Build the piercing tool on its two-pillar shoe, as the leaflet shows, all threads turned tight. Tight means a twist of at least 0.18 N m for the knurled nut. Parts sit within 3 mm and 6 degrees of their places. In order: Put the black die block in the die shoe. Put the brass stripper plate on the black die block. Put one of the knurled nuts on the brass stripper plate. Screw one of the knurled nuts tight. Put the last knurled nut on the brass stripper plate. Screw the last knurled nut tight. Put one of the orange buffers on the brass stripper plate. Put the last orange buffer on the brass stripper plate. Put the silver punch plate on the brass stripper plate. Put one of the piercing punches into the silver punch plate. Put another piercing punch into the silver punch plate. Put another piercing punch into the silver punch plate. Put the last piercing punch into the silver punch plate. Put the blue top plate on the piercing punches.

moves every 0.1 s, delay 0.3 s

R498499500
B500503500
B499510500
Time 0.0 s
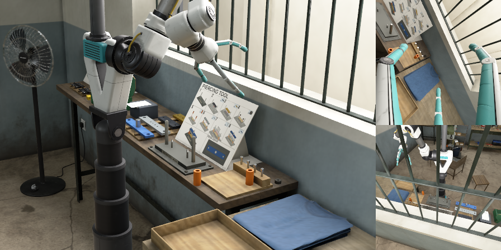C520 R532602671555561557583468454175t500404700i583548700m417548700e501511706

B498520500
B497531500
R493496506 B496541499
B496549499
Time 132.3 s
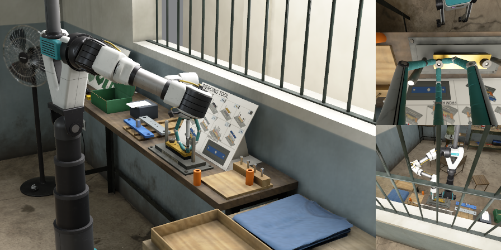C520 R500708766500600500502500600019t500486698i515508699m487509699e502627675

R497498501499518500500i460483480m535474480
R497498501499516500500
R497498501500516500500i458484480m533472480
R497498501500516500500e500498498
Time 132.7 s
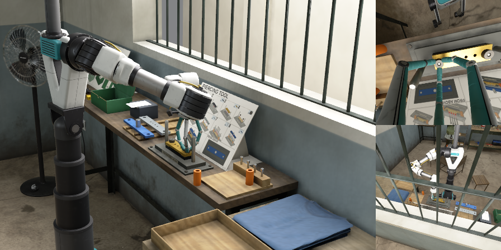C520 R500708766500600500524500597019t500486698i517506699m489510699e502628675

R497498501500515500500i458485480
R498498501500514500500
R498498502500511500500i457486480m532470480
R498498501500508500500
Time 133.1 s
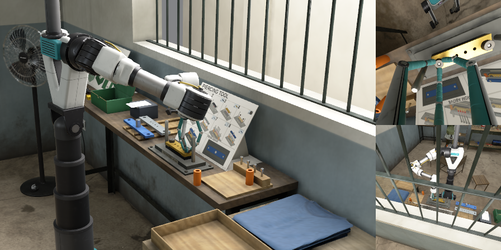C520 R500708766500600500541500591019t500486698i517506699m489510699e502628675

R498498502500506500500i456487479
R498498502500506500500
R498498501500506500500i456488479m531469479
R498498501500506500500
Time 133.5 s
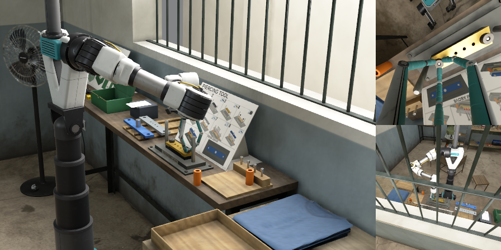C520 R500708766500600500550500587019t500486698i517506699m489510699e502628675

R498498501500506500500
R498498502500506500500t501528489i455489479m531469480
R499498503500506499500t501526489i456487479m533492486
R506498501500506498500t500523490i468477482m528499488
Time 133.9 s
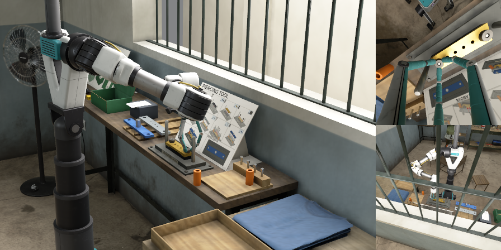C520 R499708766500600499555501584017t500487698i516508699m487495696e502628675

R509498499500506498500t500525490i470476483m531499488
R509498499500507499500
R509501496500510499500t500522491i474486486m529498489
R509501496500513499500
